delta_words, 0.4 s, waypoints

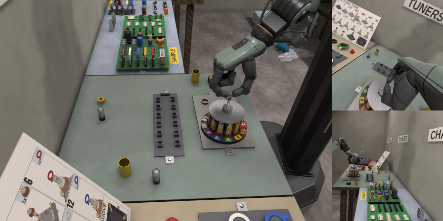R 176 445 561, -1 98 -21, -100 -2 -5, 1, tips 22 40 129, 24 69 131, 8 52 81, -13 50 72. Camera 572, 1 66 75, 100 -1 0

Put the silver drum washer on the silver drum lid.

R right 1 down 6 away 2 close 1t500502499i500498499m500500500r500500500
